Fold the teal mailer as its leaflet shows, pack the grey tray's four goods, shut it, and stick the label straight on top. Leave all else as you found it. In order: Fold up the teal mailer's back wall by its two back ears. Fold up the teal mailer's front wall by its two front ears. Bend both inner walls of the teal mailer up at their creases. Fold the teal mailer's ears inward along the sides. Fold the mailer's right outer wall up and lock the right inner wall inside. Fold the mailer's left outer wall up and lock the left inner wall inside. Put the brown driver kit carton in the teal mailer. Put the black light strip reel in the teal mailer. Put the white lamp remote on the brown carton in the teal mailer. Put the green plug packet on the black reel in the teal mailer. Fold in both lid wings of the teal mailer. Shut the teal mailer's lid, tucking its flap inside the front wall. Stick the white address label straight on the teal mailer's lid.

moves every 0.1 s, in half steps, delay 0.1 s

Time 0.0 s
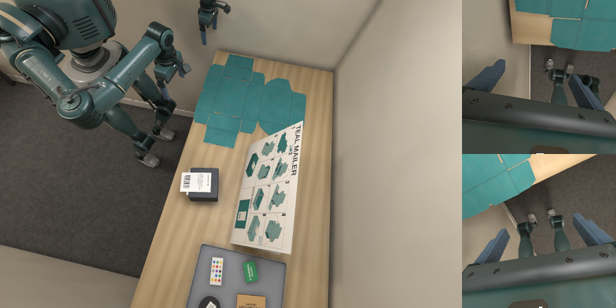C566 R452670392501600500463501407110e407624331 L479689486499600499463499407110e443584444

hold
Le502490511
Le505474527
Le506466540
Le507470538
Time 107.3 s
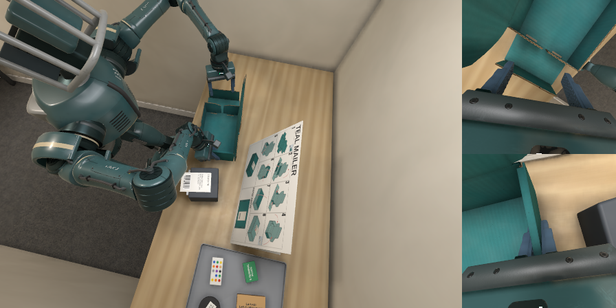C566 R495717339550586495490500401009e461627280 L497694406509598485404504474083e448630474

L504502513502438492497e491488504
L504500513500438492500e494488501
L503500515500438492497
L503500515502438492500
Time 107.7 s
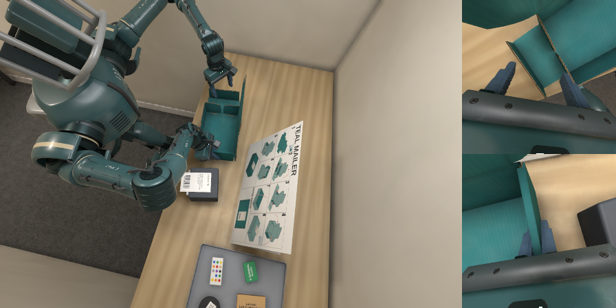C566 R495717339550586495490500401009e461627281 L498695409520598492426510434077e446628475

L501500515501436494497
L502500513501436494500e507484487
L501500515502438492497e507482483
L502500513502442492500e509488485
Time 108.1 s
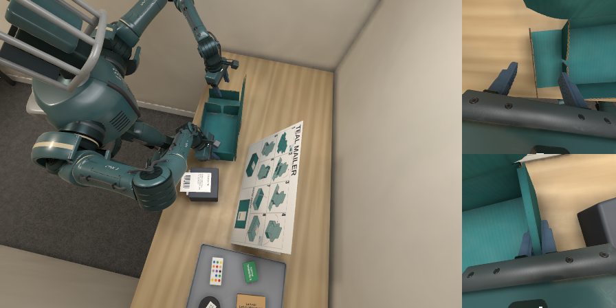C566 R495717339550586495490500401009e461627281 L498695412526597504464513408071e446625473

L500500508499464496497e504492493
L502500502498486498500e501496496
L500500500500498500497
hold
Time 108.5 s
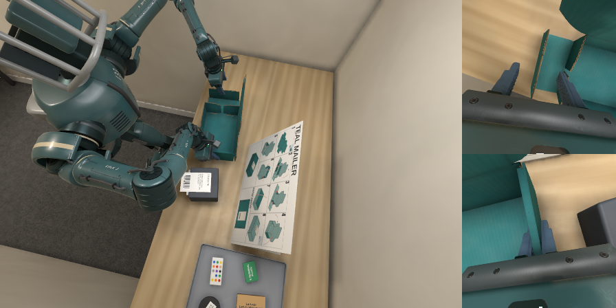C566 R495717339550586495490500401009e461627281 L498694414527596511491514401065e447623471

L500500500500500500497
hold
L500500500500500500497
hold
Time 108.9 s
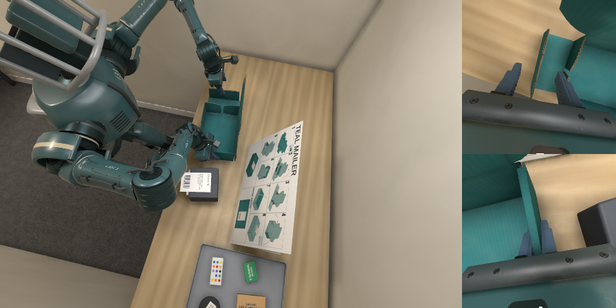C566 R495717339551586495490500401009e460627280 L498694413527596511491514401056e447623471

L500500500500500500497
hold
L502500500500500500497
hold
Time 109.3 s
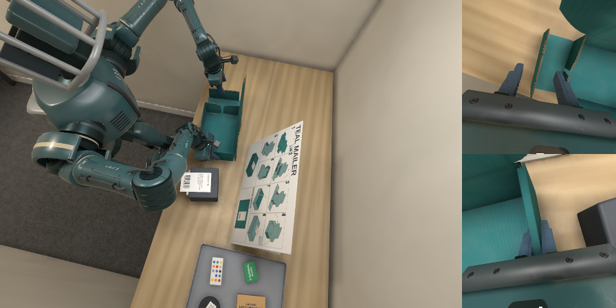C566 R495717339551586495490500401009e460627280 L498694413527596511491514401053e447623471

L500502500500500500497
hold
L500502500500500500497
hold
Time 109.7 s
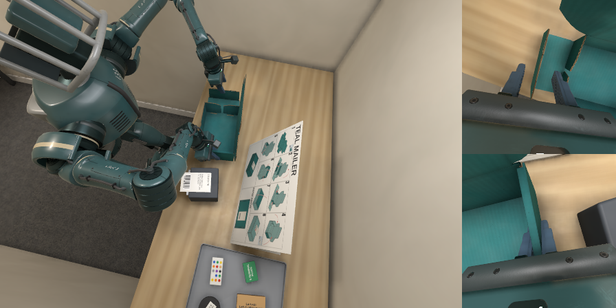C566 R495717339551586495490500401009e460627280 L498694413528595511491514401047e447623471

L500500500500500500497
L502510500502502500500
L505526503506502501497
L505538505506502501500
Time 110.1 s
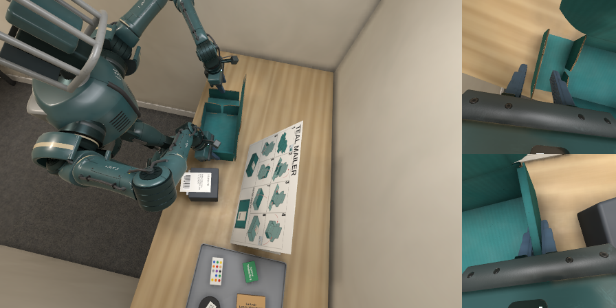C566 R495717339551586495490500401009e461627281 L498695414528595512491515401041e448624471

L505540505504502499497
L503538505
L501538506502500500497
L501528504
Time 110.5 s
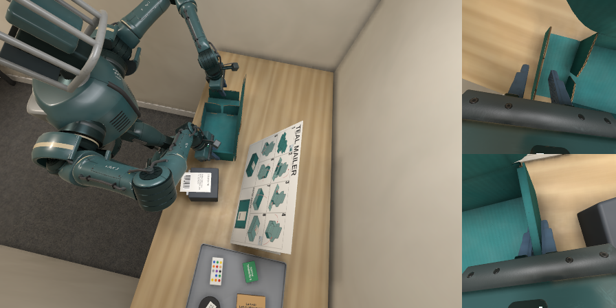C566 R495717339551586495490500401009e460627280 L499703415528595515490518402035e450627469

L502514502500500500497
hold
L500500500500500500497
hold
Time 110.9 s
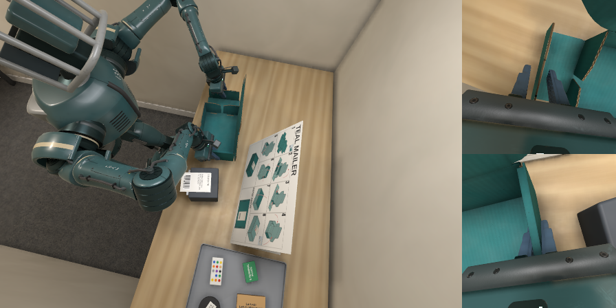C566 R495717339551586495490500401009e460627281 L499707415528595515490518402029e451628469

L500500500500500500497
hold
L500500500500500500497
hold
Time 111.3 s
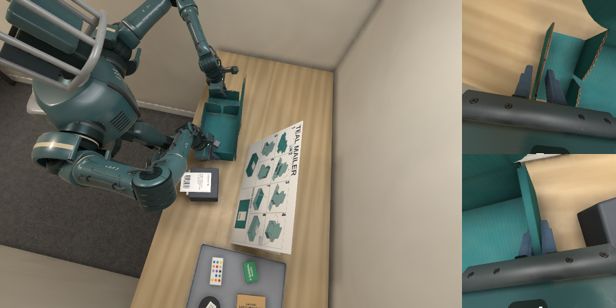C566 R495717339551586495490500401009e460627281 L499707415528595515490518402023e451628469

L500500500500500500497
hold
L500500500500500500497
hold
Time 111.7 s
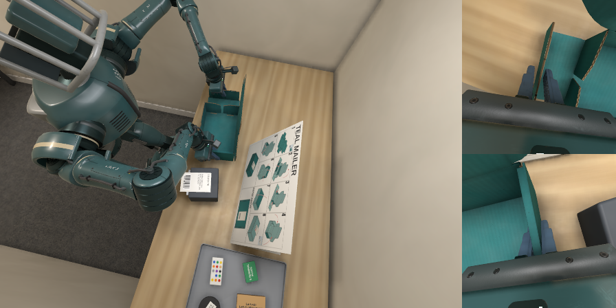C566 R495717339551586495490500401009e460627281 L499707415528595515490519402017e451628469

L502500500500500500497
hold
L500502500500500500497
hold
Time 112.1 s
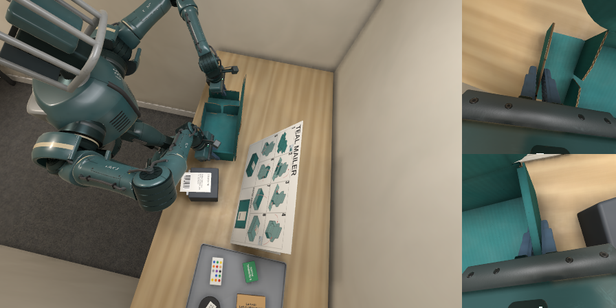C566 R495717339551586495490500401009e460627281 L499707415528595515490519402007e451628469

L500500500500500500497
hold
hold
hold
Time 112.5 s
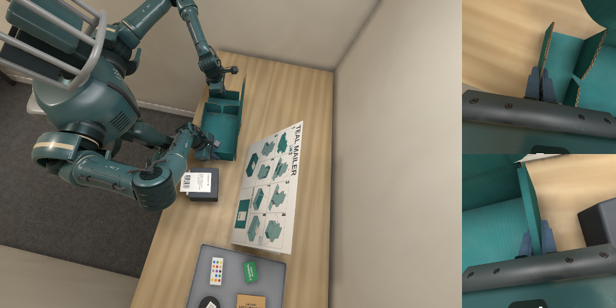C566 R495717339551586495490500401009e461627281 L499707415528595515489518402003e451628470

hold
L501486494506498499508
R500506500500500502497 L500472488510498500500
R500506500500498502497 L500466482513500498500
R500506500500498502497 L498466477511500498500
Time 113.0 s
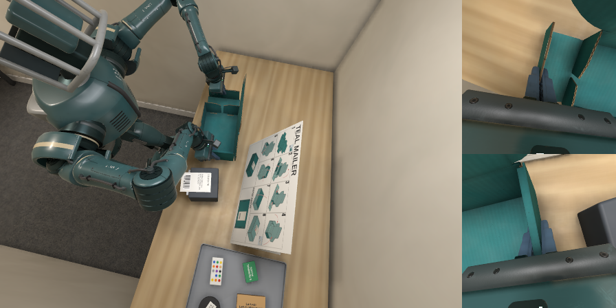C566 R495717339551586495490500401009e461627281 L499704414528594518490522403003e452626467

L499470475509500498500
L500472471509500498500
L498474469509500498500
L496476467508500500500
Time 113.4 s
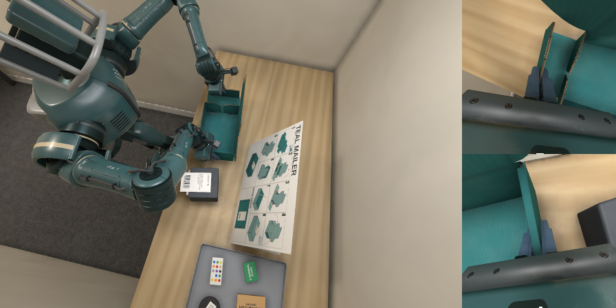C566 R495717339551586495490501401009e460627280 L498698409529592526490530405003e456622460

L497480465508500500500
L497484463509500498500
L498488461507500497500
L498490461507500497500
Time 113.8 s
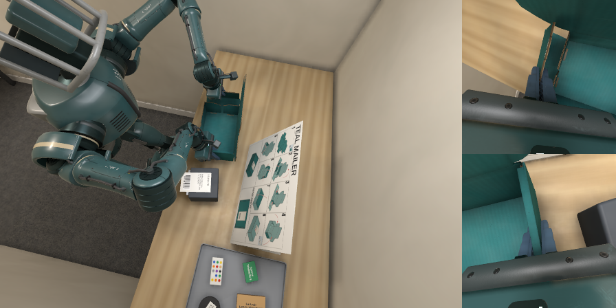C566 R495717339551586495490500400009e460627280 L497693403529590534491538408003e459618451

L498492461508500500500
L497496463506500499500
L498498477504500499500
L502500492
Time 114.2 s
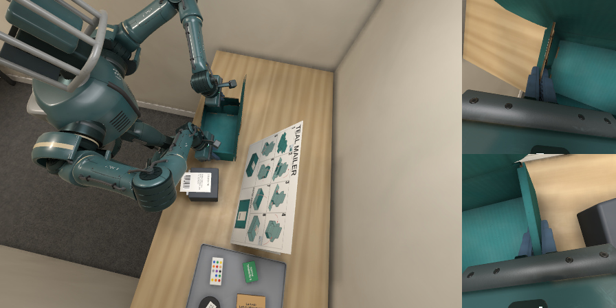C566 R495717339551586495490500400009e460627280 L497691394530587539491544410003e463617441

hold
hold
L500500500498500500519
hold
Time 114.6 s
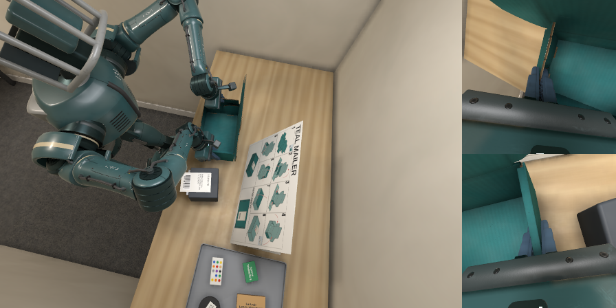C566 R495717339551586495490500401009e460627280 L497691394530587540491545411003e463617439

hold
hold
L500498498500500500540
L493480493498500500540
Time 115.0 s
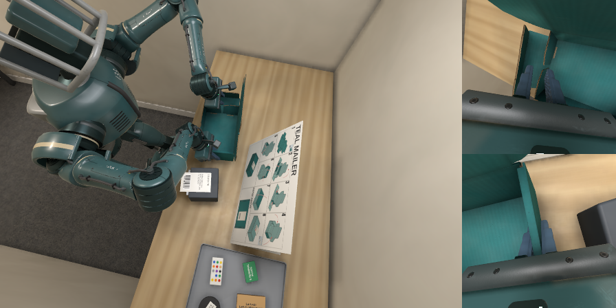C566 R495717339551586495490500400009e460627280 L497691393530587540491544411022e463617440

L488462487493500503539
L492466500480500508500e480488539
L501480516467500512500
L506490530458498516500
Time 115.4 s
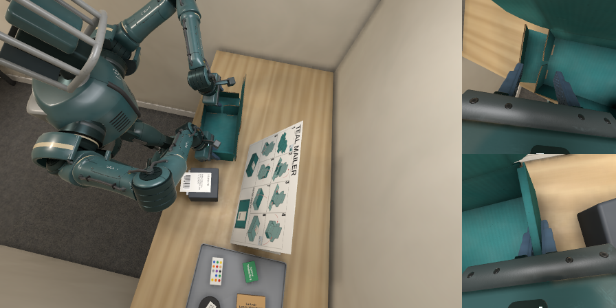C566 R495717339551586495491500400009e460627280 L495685392528590534490538408058e461614443

L508494534454498517500
L509494536451498519500
L509496536449500519500
L508502534450500517500
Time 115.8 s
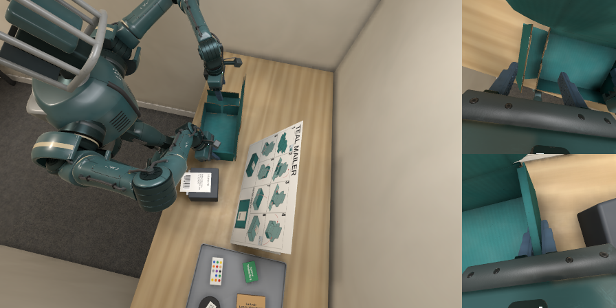C566 R495717339551586495490500400009e461627280 L496683399516599502489504401070e453622464

L508512534450500515500
L506526534450502515500
L506538534450504515500e458556547
L506546534450504515500
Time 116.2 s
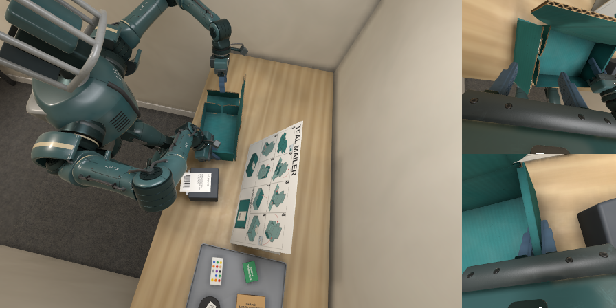C566 R495717339551586495490500400009e461627280 L498685406504594465490466407070e443636479

L504552533449504512500
L503554535449504512500
L504550533453504509500
L502532521470502506500
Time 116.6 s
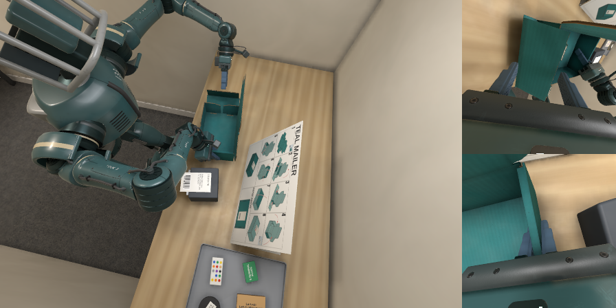C566 R495717339551586495490500400009e460627280 L499696414495574433493433426070e436648486

hold
hold
L500500500
L500504498
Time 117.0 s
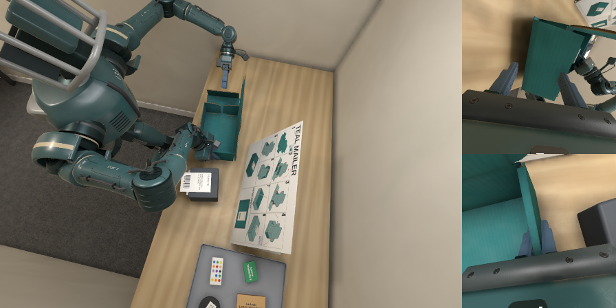C566 R495717339551586495490500400009e460627280 L499700417492564424494423436070e435652487

L499516484
L496530467
L494534458
L494526456
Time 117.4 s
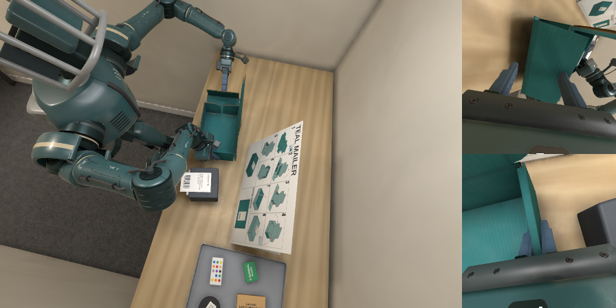C566 R495717339551586495490500400009e460627280 L499703413492564424494424436070e436653486

L495510452e518496489
L496496450502500498500e518488489
L494488448505500497500
L494488450511500496497
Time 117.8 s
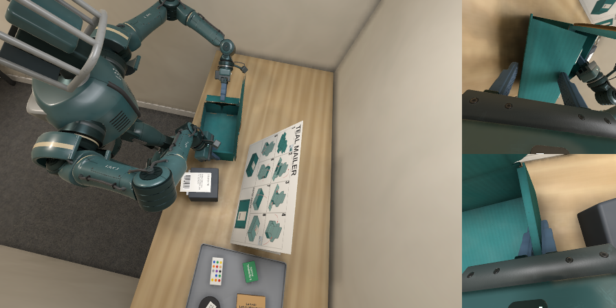C566 R495717339551586495490500400009e461627280 L498706403492565424494424435070e440652484

L497492455521498488500
L497502463529496479497
L498508477533494476500
L502508488535492476497e516450481
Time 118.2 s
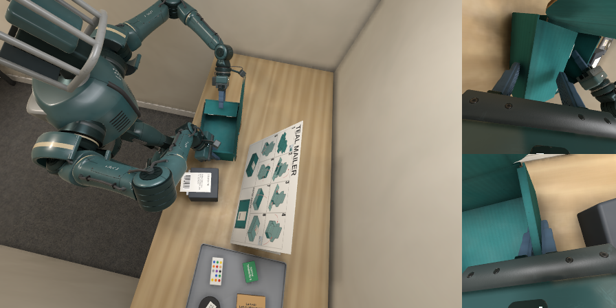C566 R495717339551586495491500400009e461627280 L496705393502577437487437423064e445645480

L505508495537492479500e522450474
L507506497537492477497
L506506499537490477500
L506506499537490477497
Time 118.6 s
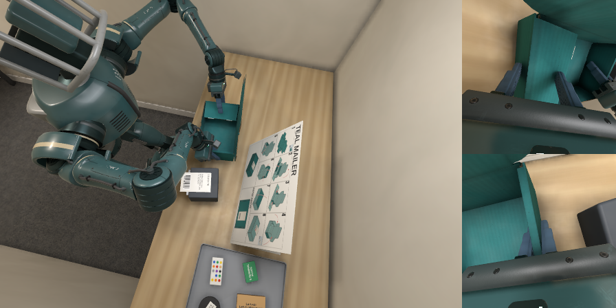C566 R495717339551586495490500400009e461627280 L497706392517589457484460410059e448638476

L508506500537490477500
L508510500534490474497
L510522502529488469500
L512532502521488467497e534498454
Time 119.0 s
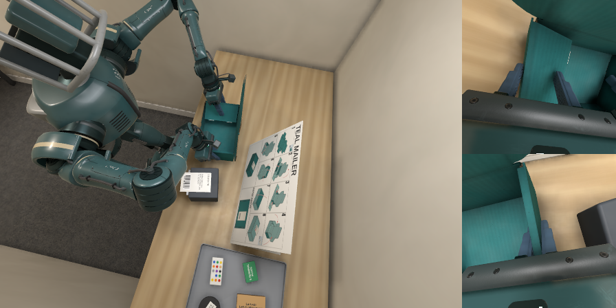C566 R495717339551586495490500401009e461627280 L498707392535592484486488402053e454630467

L508526502512492480500
L504512501505498493497
hold
hold
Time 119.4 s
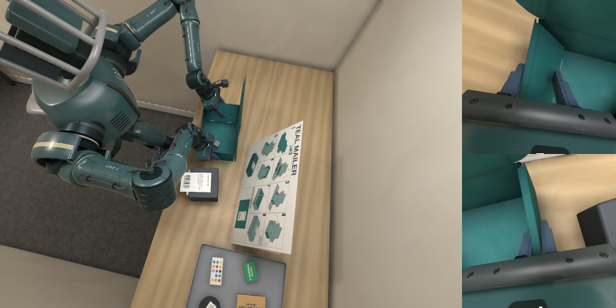C566 R495717339551586495490500401009e461627280 L499711392550586495490500400049e459629460

L500506500500500502497
hold
hold
L504526503500500502497
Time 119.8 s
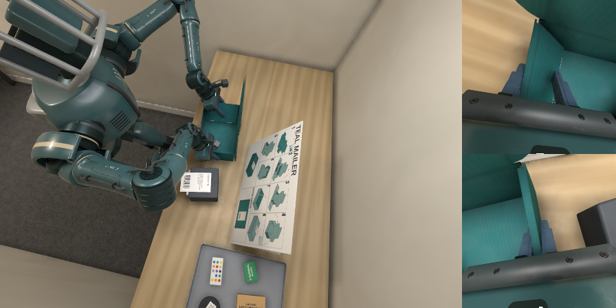C566 R495717339551586495490500401009e461627280 L499711392550586495490500401047e459629460

L505544505e509536504
L504538509500500502497e505532507
L504516513e498518508
L504504513500498500497
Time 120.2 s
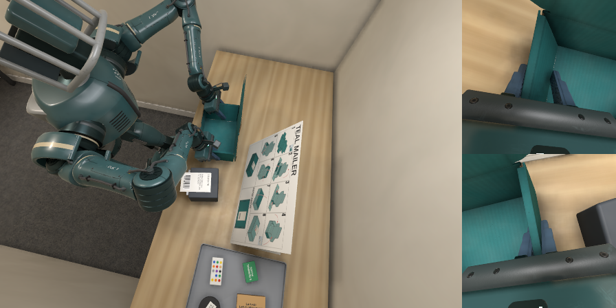C566 R495717339551586495490500401009e460627280 L500717393550587494489500401042e460634461

L504500513
L502500513502500500497
L502500511e494510511
L501500506500500500497
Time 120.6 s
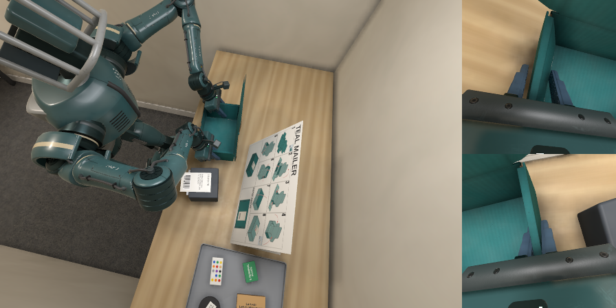C566 R495717339551586495490500400009e461627281 L500717395550587495490500401036e459635463

hold
L501500504502498500497
L501502504502498500500
L503502507502498500497
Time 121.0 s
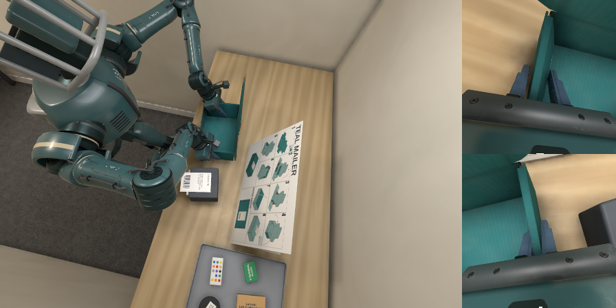C566 R495717339551586496490500400009e461627281 L500717395550587494490499401032e458636464

hold
hold
hold
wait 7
L503500507502500498497
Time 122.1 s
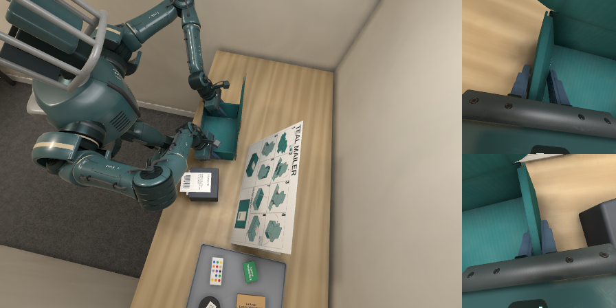C566 R495717340551586495490500400009e461627281 L500717395549587494490499401031e458636465

hold
hold
L503502507
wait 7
L503502507502498500497
hold
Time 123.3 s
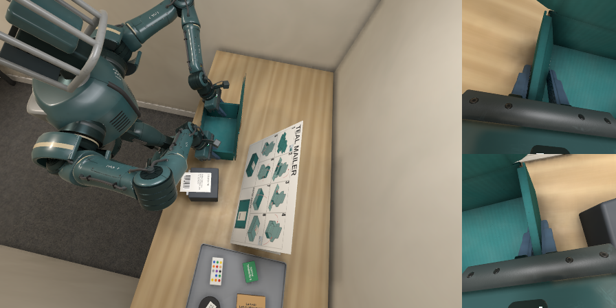C566 R495717340551586495490500400009e461627281 L500717395550586493489499401029e458636465

hold
L503498507504498501490
L503496507504498501490
L503496505504498499490
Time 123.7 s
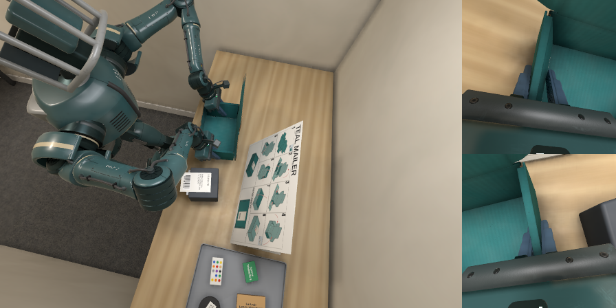C566 R495717340551586496490501400009e461627280 L500716395549587493489498401025e458636465

L502498502504498499490
L502498502504498499490
L501500504504498499490
L503502505
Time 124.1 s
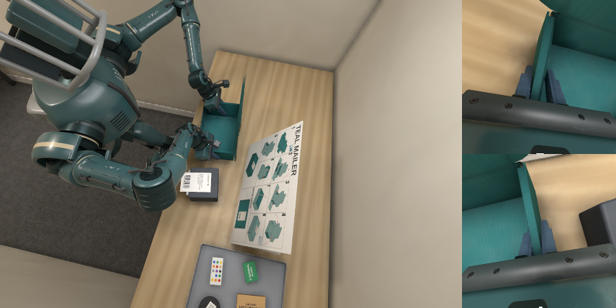C566 R495717339551586496491501400009e461627280 L500716396550587493490498401022e457636465

hold
L503502505
hold
hold
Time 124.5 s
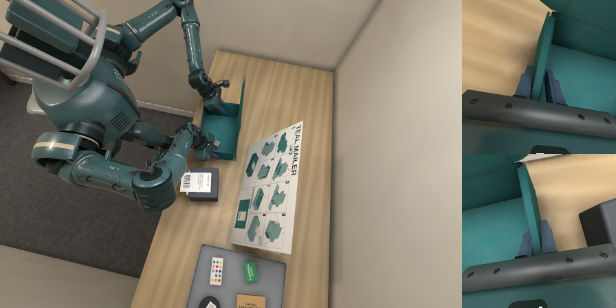C566 R495717339551586496490501400009e460627280 L500716396550587493489498401022e457636465

L500500500500500500500
hold
L500500500502500500490
hold
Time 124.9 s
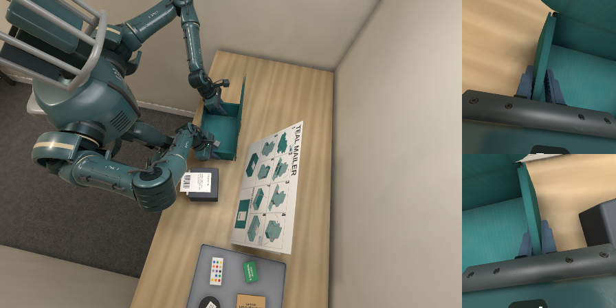C566 R495717339551586496491501400009e460627280 L500716396549587492490497401020e457636466

hold
hold
L500502500502500500527
hold
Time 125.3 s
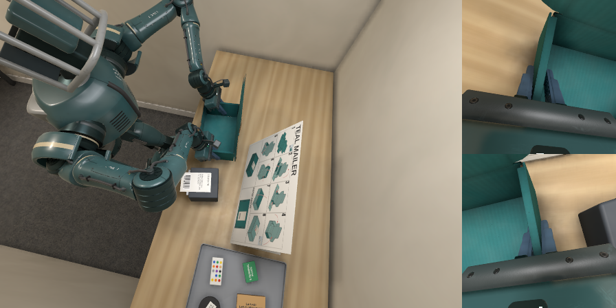C566 R495717339551586496491501400009e460627280 L500716396549587492490497401019e457636466

hold
hold
hold
hold
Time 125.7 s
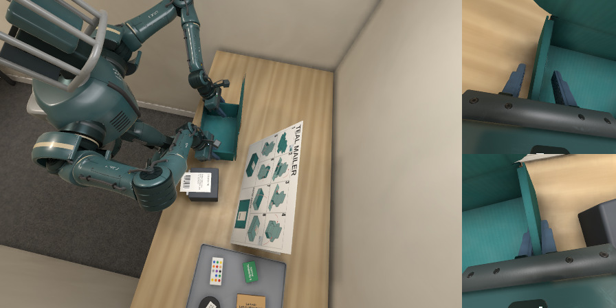C566 R495717339551586495491500400009e461627280 L500716396549587493490498401046e457636466

L500502500502500502500
L500510498506498513500
L499516496506498524500
L495516493505500527500
L493516493503500527500
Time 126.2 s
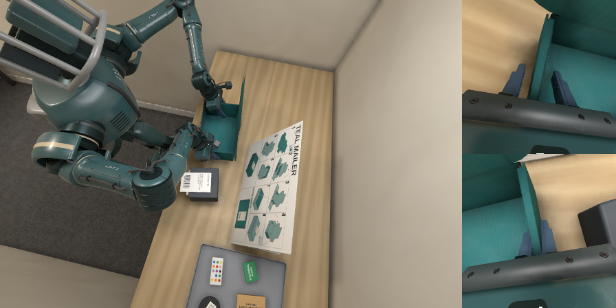C566 R495717339551586496491500400009e461627280 L500718395541591496491500400046e459635463

L494516491503500527500
L495514493503500525462
L498506500501500515500
L499500506e498494502
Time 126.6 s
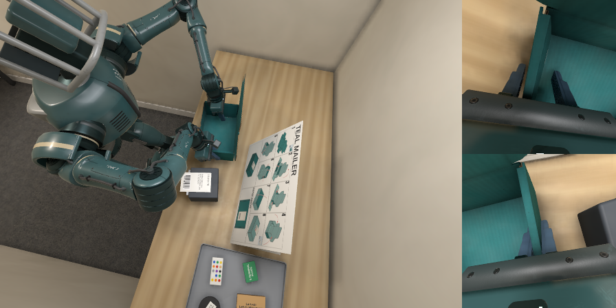C566 R495717339551586495491500400009e460627280 L499721394523597498490500400043e462636459

R500504502 L500496508
L501496506
L501498506
L501498504
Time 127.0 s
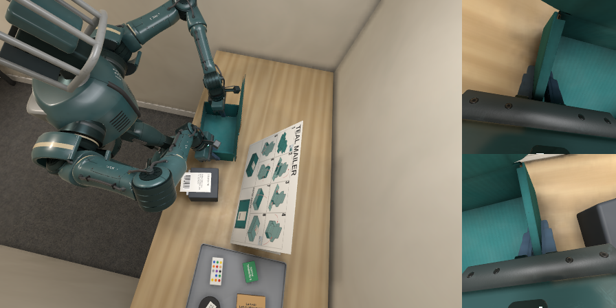C566 R495717338551586495491500400009e460627280 L499720396521598497491499400013e461635460

L500496502
L500494502
L500494500500500500497
hold
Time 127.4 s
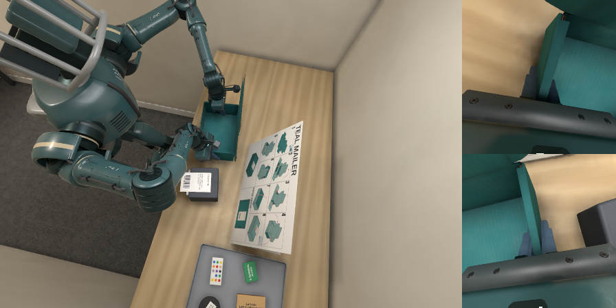C566 R495717339551586496491501400009e460627280 L499720397521598498490500400009e461635461

hold
L501496496
hold
L501496496498500500500
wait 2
L503498496496500489500
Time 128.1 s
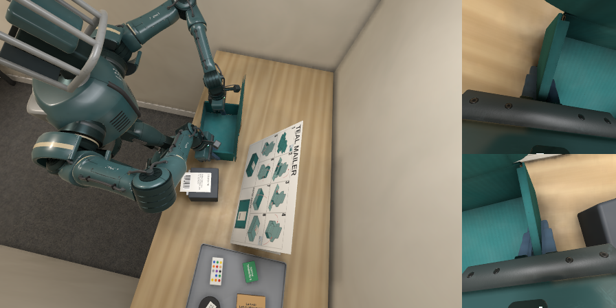C566 R495717339551586496491501400009e460627280 L499720397521598499490501400009e461635460

L505498497496500477500
L507498497496500471500
L505498497494500470500
L505500497496502471500
